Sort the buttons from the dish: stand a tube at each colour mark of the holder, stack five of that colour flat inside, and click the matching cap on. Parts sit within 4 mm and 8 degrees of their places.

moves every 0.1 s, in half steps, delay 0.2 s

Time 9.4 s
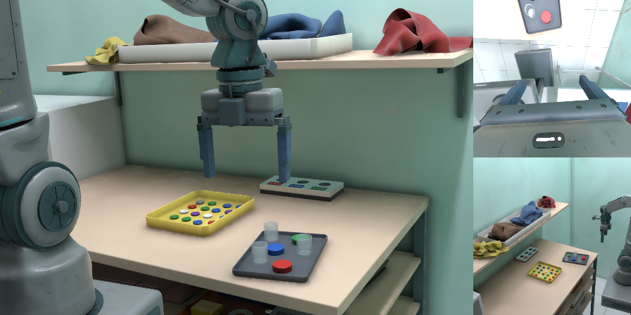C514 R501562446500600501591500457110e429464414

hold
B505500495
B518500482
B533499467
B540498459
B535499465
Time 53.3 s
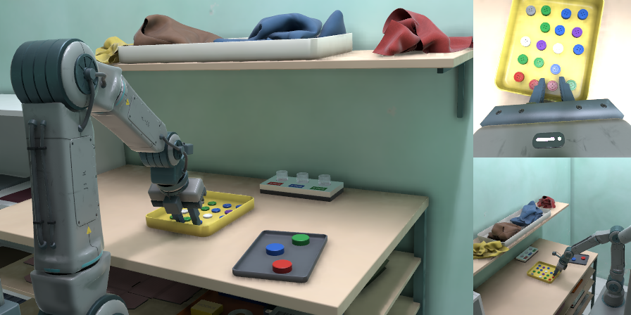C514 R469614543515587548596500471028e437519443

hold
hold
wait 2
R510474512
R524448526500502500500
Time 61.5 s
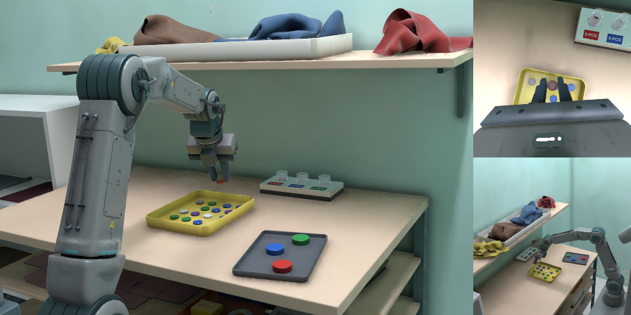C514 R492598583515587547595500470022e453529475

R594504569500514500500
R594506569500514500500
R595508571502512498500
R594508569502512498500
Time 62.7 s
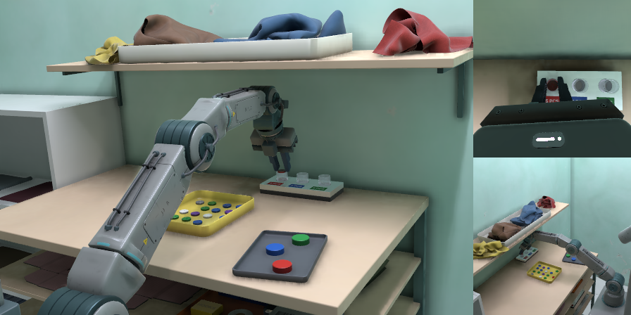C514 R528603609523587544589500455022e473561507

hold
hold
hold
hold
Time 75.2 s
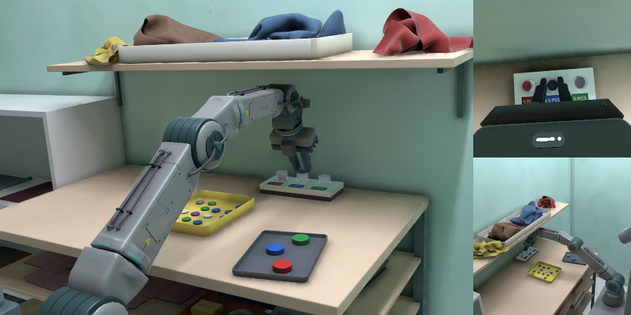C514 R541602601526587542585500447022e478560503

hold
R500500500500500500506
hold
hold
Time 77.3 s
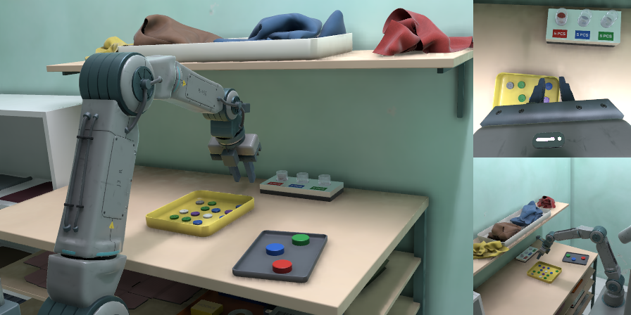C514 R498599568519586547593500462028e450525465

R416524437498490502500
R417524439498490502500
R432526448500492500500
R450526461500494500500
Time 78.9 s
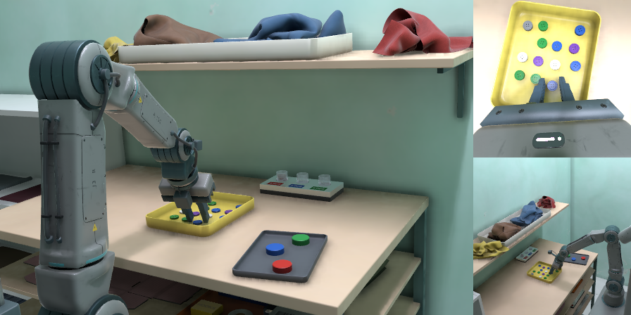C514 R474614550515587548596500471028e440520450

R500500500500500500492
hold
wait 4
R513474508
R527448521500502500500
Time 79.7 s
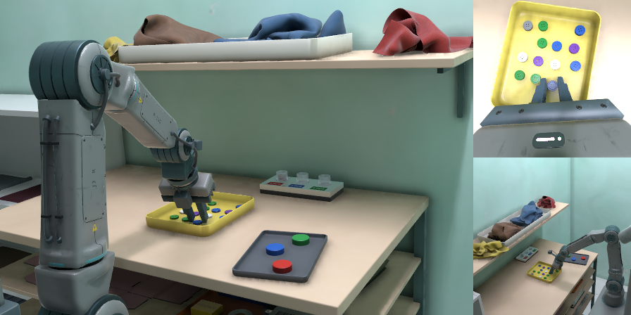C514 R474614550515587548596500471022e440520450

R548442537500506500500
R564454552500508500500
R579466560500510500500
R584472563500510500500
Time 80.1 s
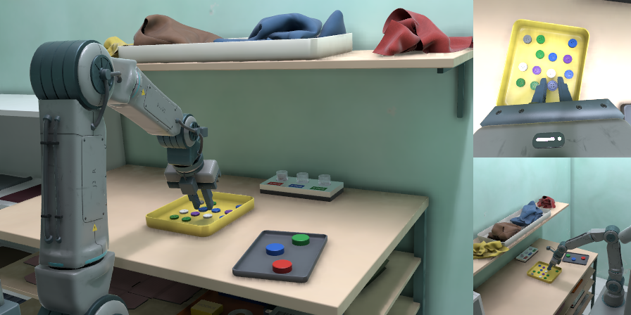C514 R481605555516587547595500468022e443521454

R586478564500510500500
R586484566500510500500
R586488564502510500500
R586492564502510500500
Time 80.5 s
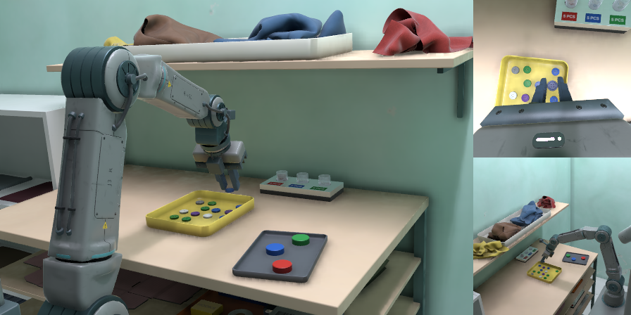C514 R498600568519587546593500462022e451526467

R584496563500510500500
R584500565500508498500
R584504565502508498500
R586504564502510498500
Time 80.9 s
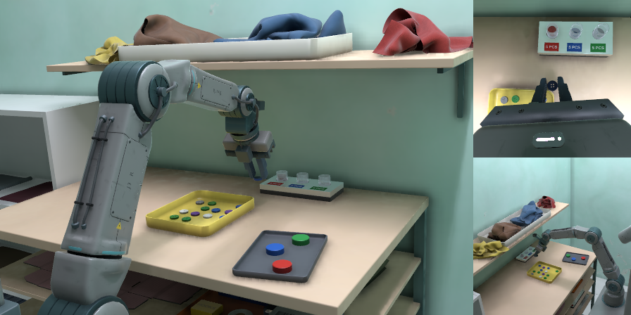C514 R515598581522587544590500456022e461535482

R586506564500510500500
R582510563500510500500
R570514553502508498500
R550514537502506498500
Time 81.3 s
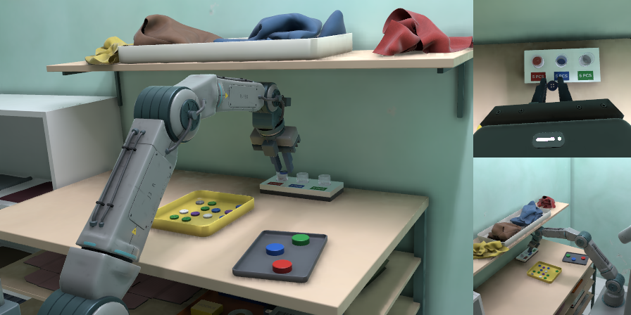C514 R533599594525587542587500450022e473551497

R527510519
R511510508
hold
R500502500
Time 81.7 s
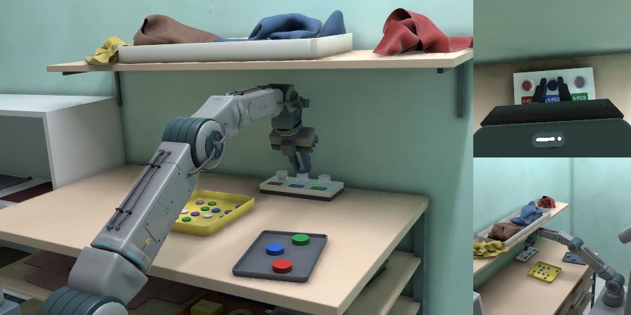C514 R541602601526587542585500447022e478561503

hold
hold
R500500500500500500506
hold
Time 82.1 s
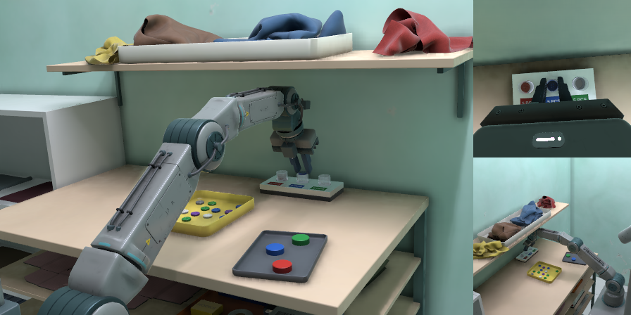C514 R541603601527587542585500447022e478560503

hold
hold
hold
hold
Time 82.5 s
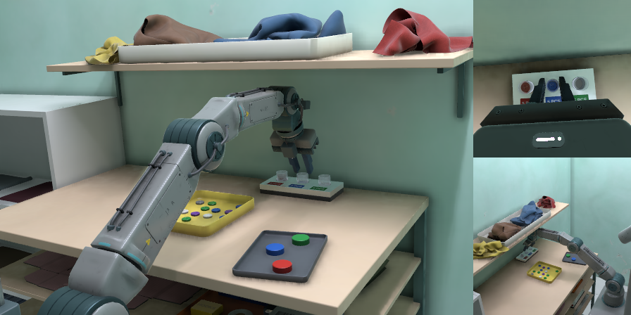C514 R541603601527587542585500447028e478560503

R485482491500496500500
R469464482500490500500
R442460470500484500500
R422476458500478500500
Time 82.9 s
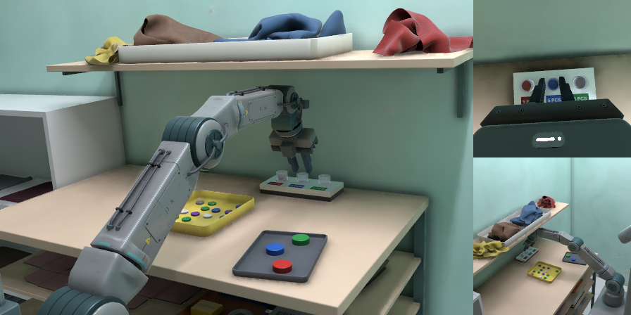C514 R539600599525587543586500450028e476556501

R407490451500472500500
R402498444500470500500
R402510446500470502500
R400514446500470502500
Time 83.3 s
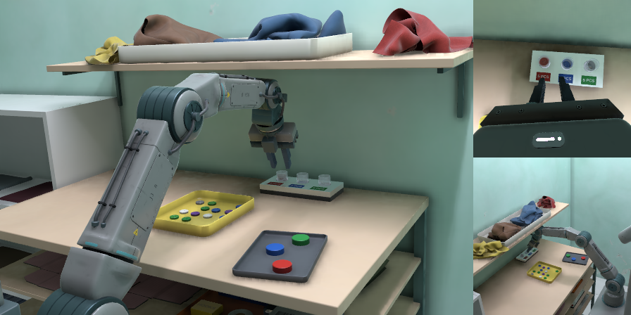C514 R521597590518586547594499466028e467540487

R400520444500470500500
R400524444498470500500
R400526444498470502500
R406528447500470502500
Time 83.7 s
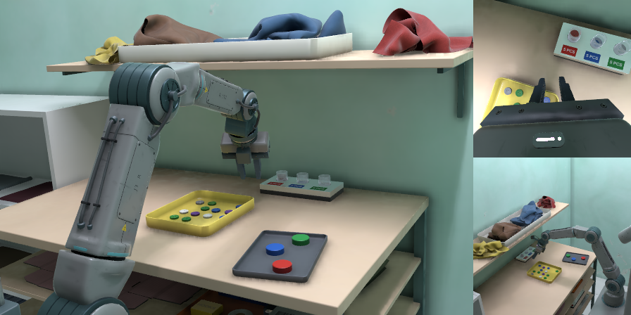C514 R501601579508586550599499486028e460530473

R420528456500476502500
R443526468500482500500
R470518485498490500500
R489508492
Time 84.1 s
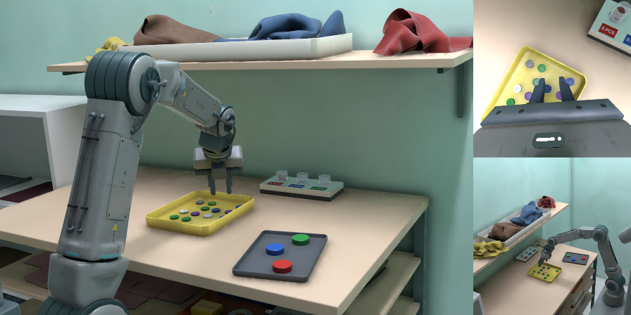C514 R485606570499586550600499503028e455525464

hold
R500500500500500502500
hold
hold
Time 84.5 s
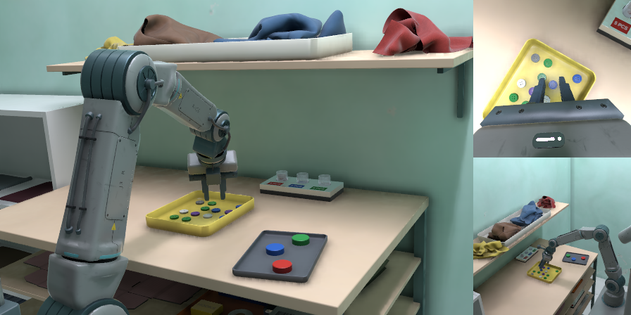C514 R483607569498587550600500505028e454525464

R500520500
R500540500
R500540500
R500524500
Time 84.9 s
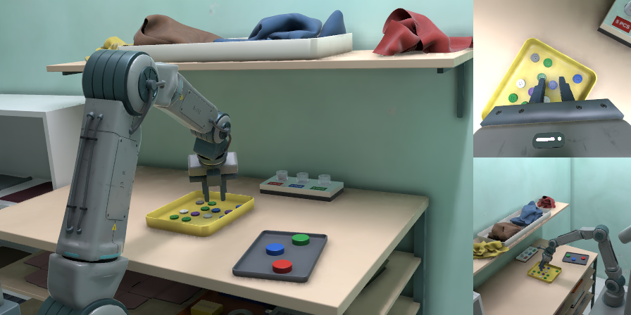C514 R483611569497587550600500505028e456526465

hold
hold
hold
R500500500500500500492
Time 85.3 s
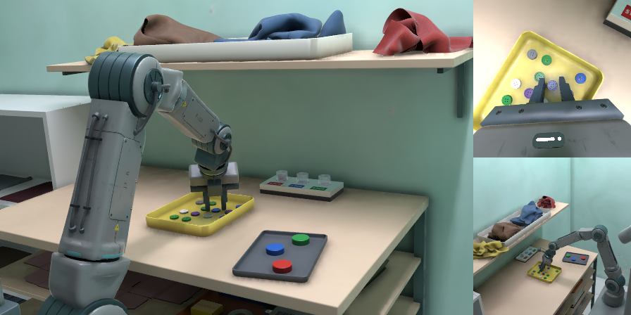C514 R483614569497587550600500505028e456526466

hold
hold
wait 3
R515474509500504500500
R531448518500510500500
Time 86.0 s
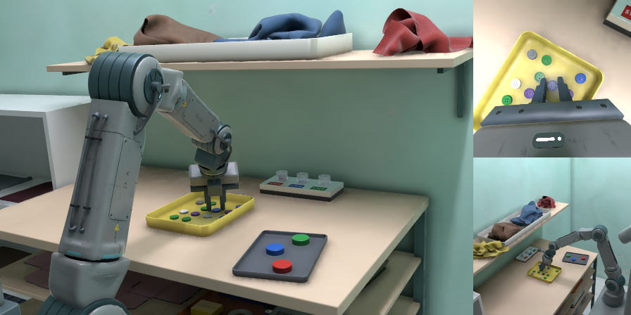C514 R483614570497587550600500505022e456526466

R555440532500516500500
R576454542500522500500
R593468551500528500500
R598474554500530500500
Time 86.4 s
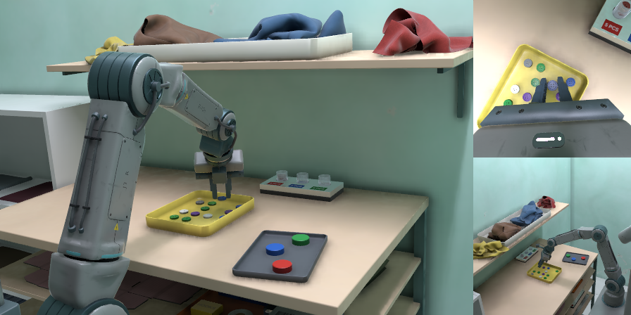C514 R491605574501587550600500497022e458528469

R598480556500530498500
R600488554500530498500
R598492554500530500500
R600498554502530500500
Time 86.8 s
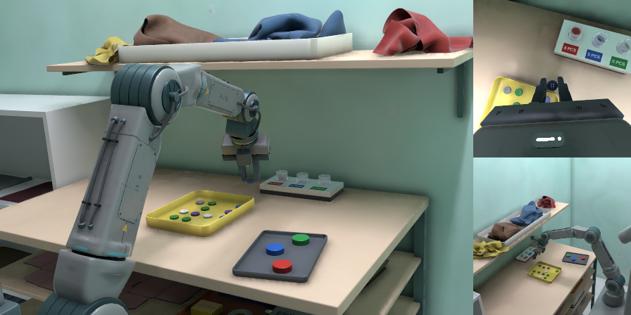C514 R511600585512587548597500477022e465536482

R600504554502530498500
R597506551500530498500
R580510544500526498500
R557512532502518498500
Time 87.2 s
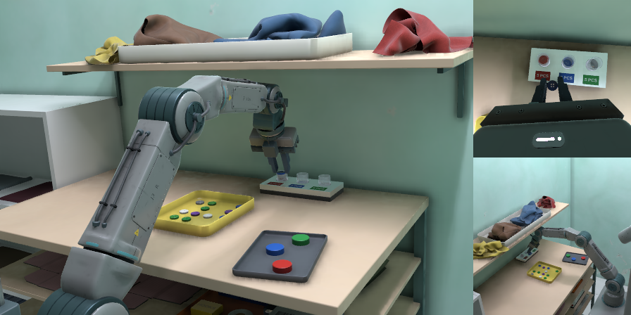C514 R531600595521587545590500457022e473551497

R532510516502510498500
R513510504
R500506502500500500500
R498502500
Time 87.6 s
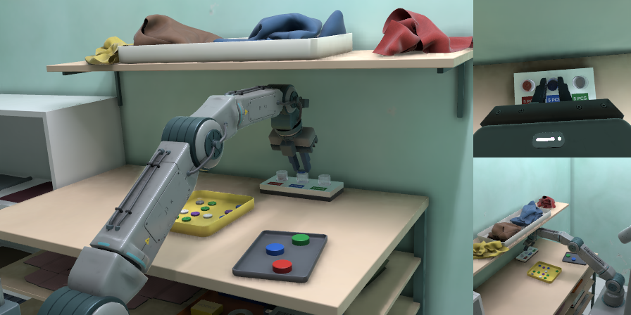C514 R542602601527587542585500447022e477560503

R500500500
hold
hold
R500500500500500500506
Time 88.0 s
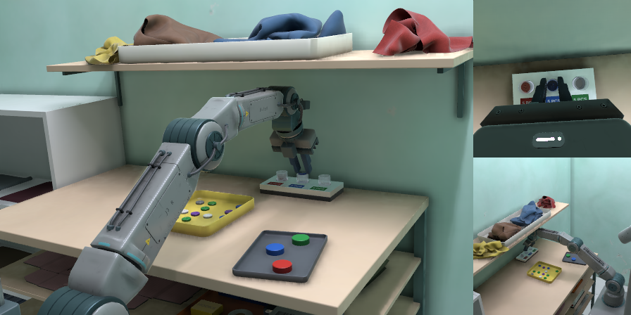C514 R541603601527587542585500447022e478560503

hold
hold
hold
hold
hold
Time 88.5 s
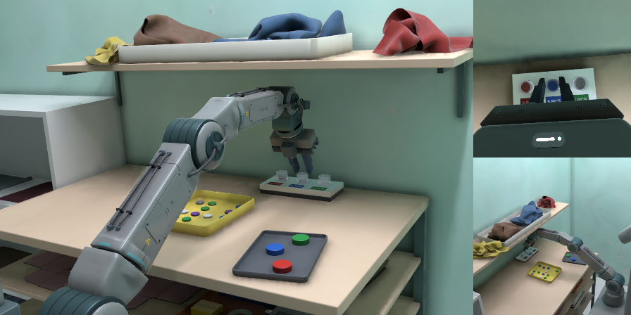C514 R541603601527587542585500447028e478560503

R487480492500500500497
R473464481500502500500
R449460465
R433480454500504500500
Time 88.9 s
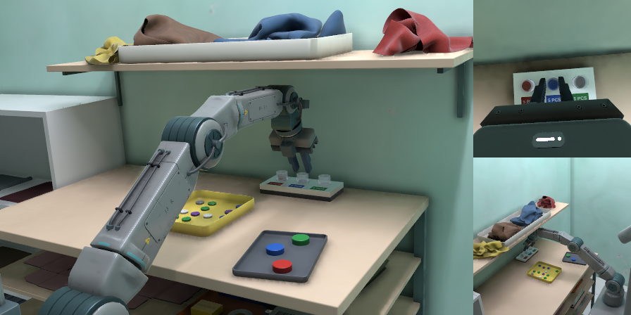C514 R539599599527587542585500447025e475556501

R418494445500504500500
R415504443500506500500
R413516440498506500500
R413524440498506500500
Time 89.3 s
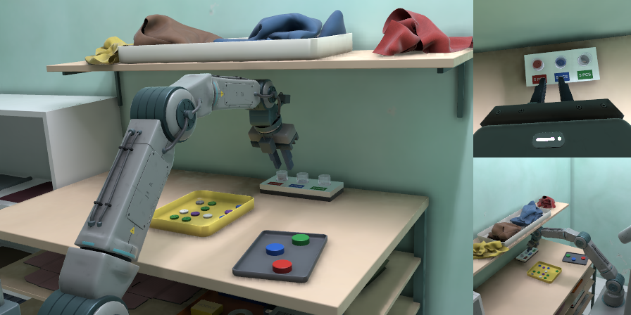C514 R524597589528586542583500444025e463540489

R413528440
R417530441500504502500
R429534451500504502500
R449534465498504500500
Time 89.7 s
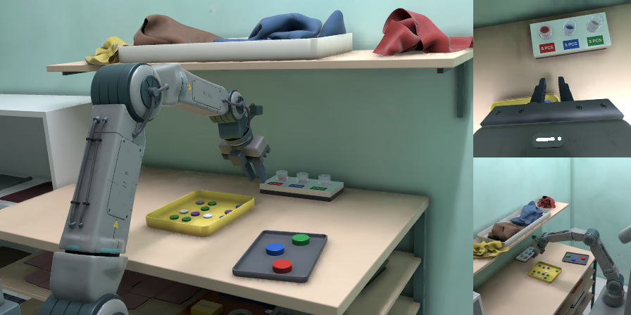C514 R506603577530586541581500441025e451530477

R473522481498502500500
hold
hold
hold
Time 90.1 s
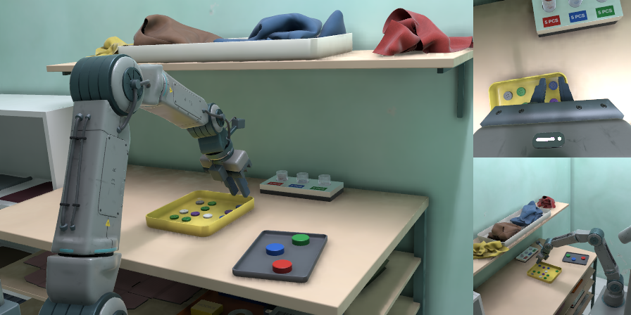C514 R499607572530586540580500440025e447527474

R502520500
R502538500
R502540500
R500524500
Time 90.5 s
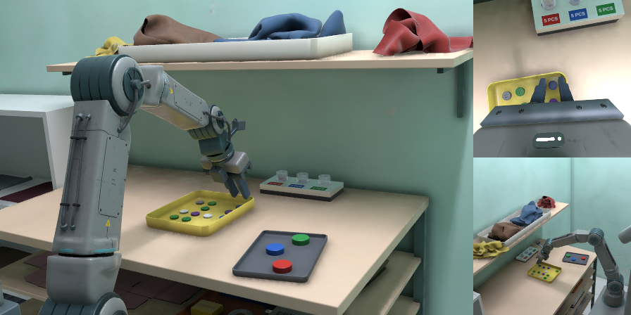C514 R500611572530587540580500440025e448528475

hold
R500502500
hold
hold
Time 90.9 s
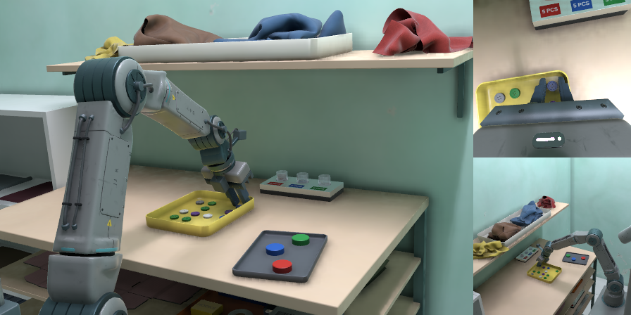C514 R500614572530587540580500440025e448529476

R500500500500500500495
hold
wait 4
R502474500
R508452503
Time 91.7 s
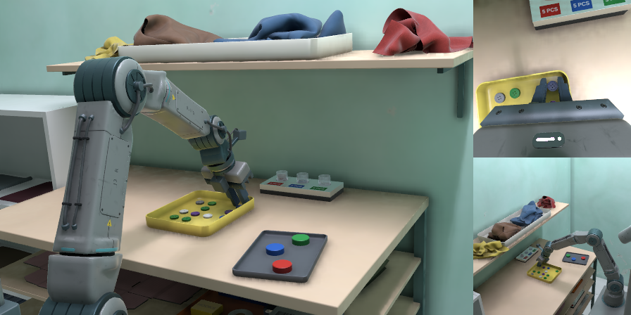C514 R500614573530587540580500440022e448529476

R522442514500498500500
R540454527
R560466543500496500500
R572472551500496500500
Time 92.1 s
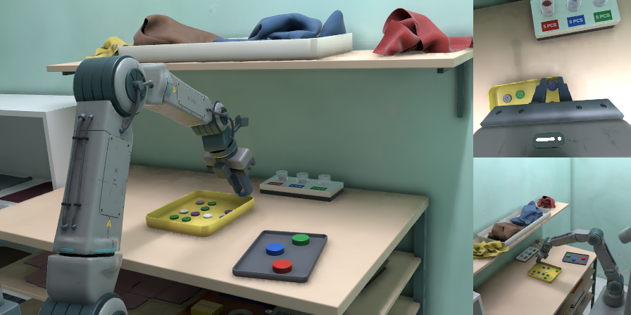C514 R504604575530587540580500440022e450529476

R580482554500496500500
R580488556502496500500
R580494554502494500500
R580498554
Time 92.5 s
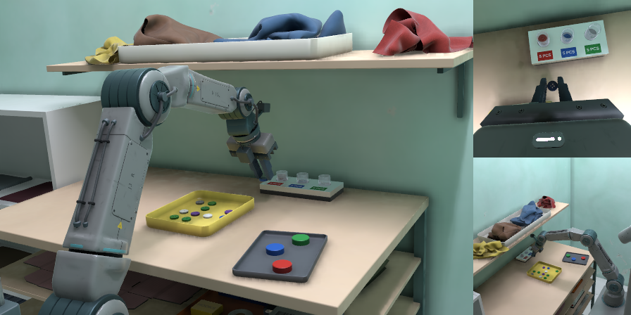C514 R519600586529587541582500443022e459537486

R580502554500496500500
R576506554500496500500
R567510544502496498500
R549510533502496498500
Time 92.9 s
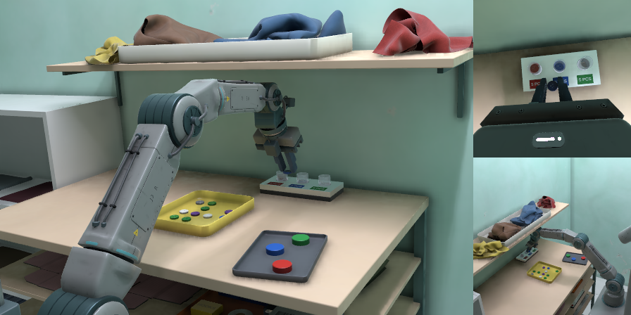C514 R535600597527587541584500446022e472552498

R523508518
R509510508
R500506500
R500502500
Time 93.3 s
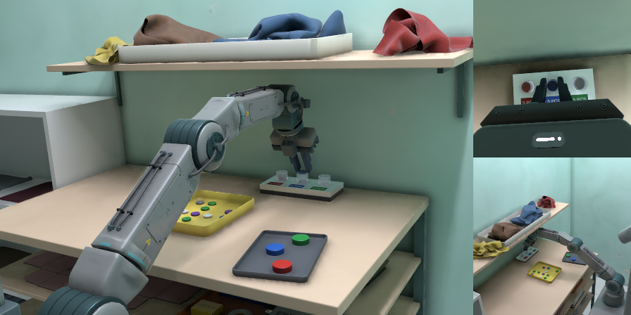C514 R541602601526587542585500447022e478561503

hold
hold
R500500500500500500506
hold
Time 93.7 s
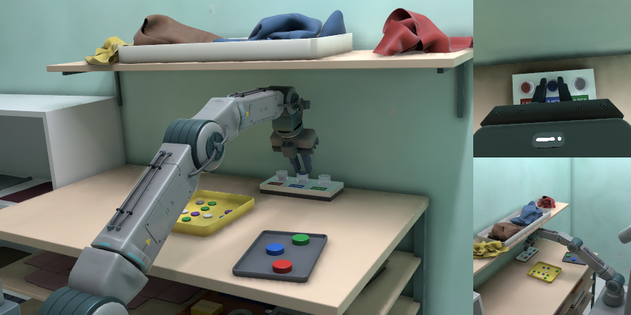C514 R541603601527587542585500447022e478561503

hold
hold
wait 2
R495490495500498500500
R488482490500494500500
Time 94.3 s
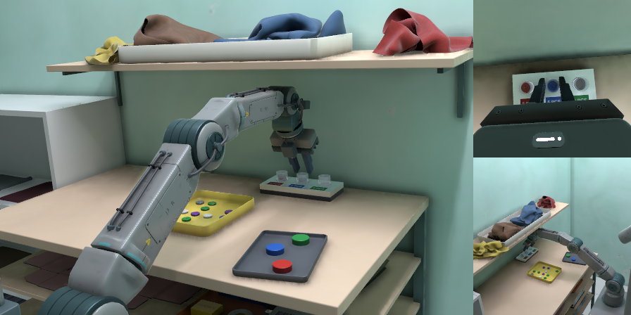C514 R541603601527587542585500447028e478561503

R474478477500482500500
R459484467500472500500
R447490454500466500500
R440494449500462500500
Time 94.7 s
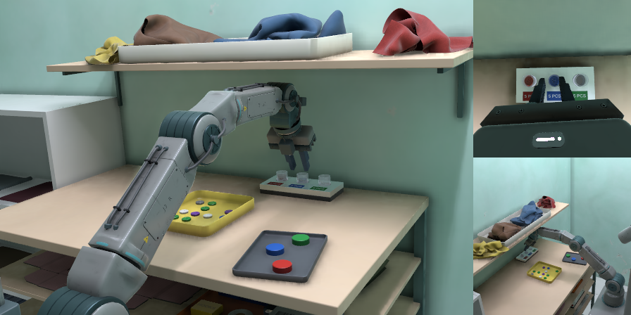C514 R537600597522587545590500457028e476553497

R436498448500460502500
R436500446500458502500e486456439
R436504446500458502500
R436504446500458500500
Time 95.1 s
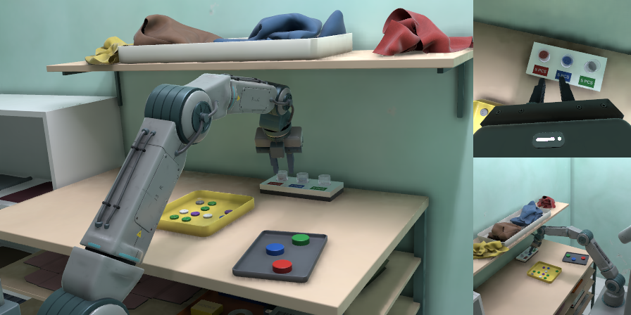C514 R524599587509587549599500483028e473541484

R438506447500460500500
R438508447500460500500
R438510447500460502500
R438510447500458502500
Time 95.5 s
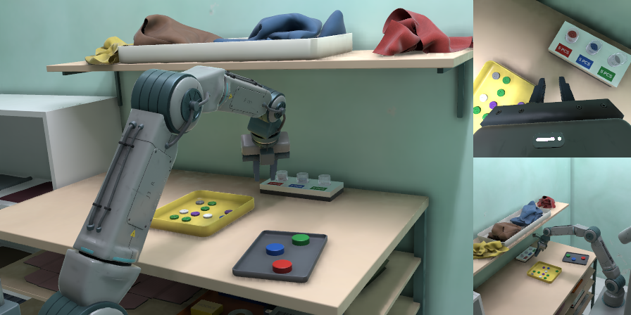C514 R511601576495586550599499512028e470534473

R438512447500458502500
R439514445500460500500
R437514444498460500500
R440514447498460500500
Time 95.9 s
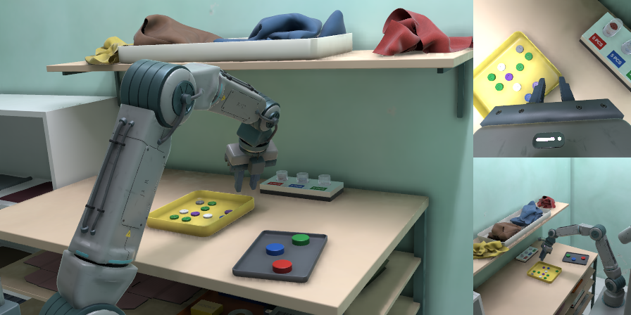C514 R499603565480586546592500540028e468530464

R451518457500466502500
R465518468500476502500
R479512482500486502500
hold
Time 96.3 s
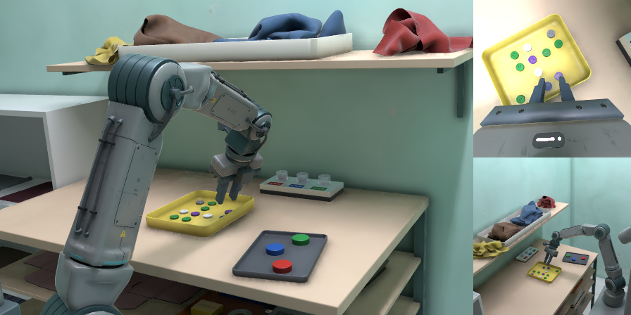C514 R488607556470586540580500560028e465528460

hold
hold
R500522500
R500542500
R500540500
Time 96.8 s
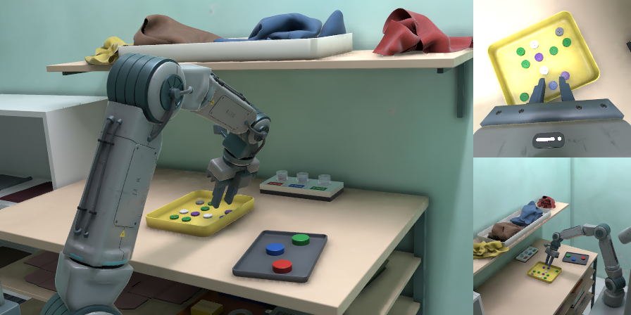C514 R487607555469586540579500562028e465528460

R500524500
hold
hold
hold
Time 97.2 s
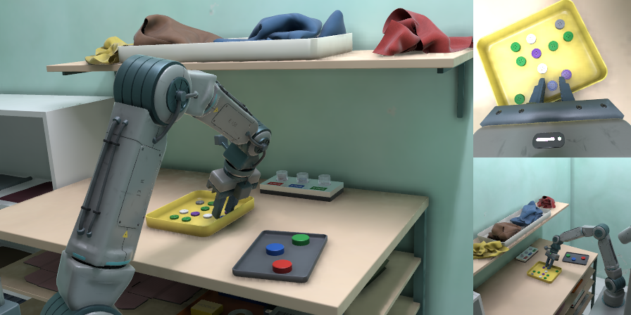C514 R487614555469586539579500562028e467529461

R500500500500500498492
hold
hold
hold
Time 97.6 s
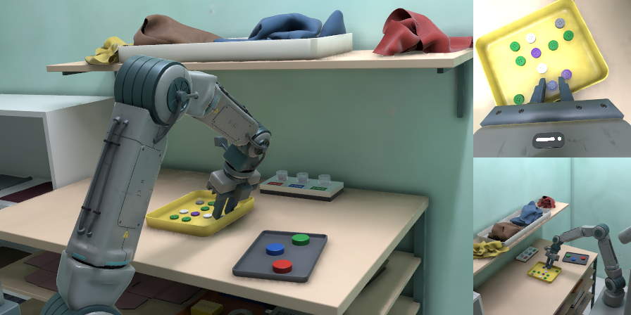C514 R487614555469587540579500562021e467529461

R506476503500504502500
R512452510500508500500
R526442523500518500500
R541452535500526500500
